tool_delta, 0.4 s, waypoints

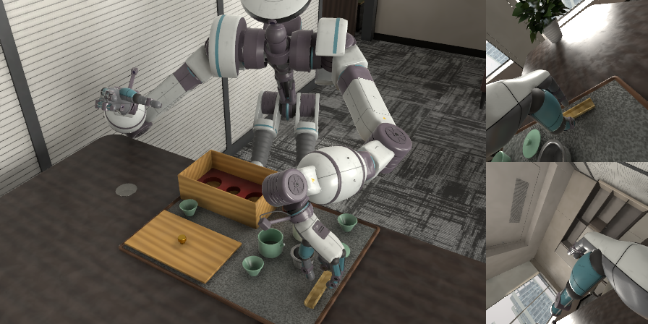R -318 611 1224, 72 -14 -68, -67 -41 -62, 119, tips 21 -14 152, 30 130 154, 6 130 155. L 156 934 874, -1 100 1, -85 -1 53, 17, tips 22 -32 153, 23 -84 155, 9 -54 93. Camera 1760, -2 55 83, 100 4 0

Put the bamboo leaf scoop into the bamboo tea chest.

R500500500 L500500518500500500501t500500500i500500500m500500500
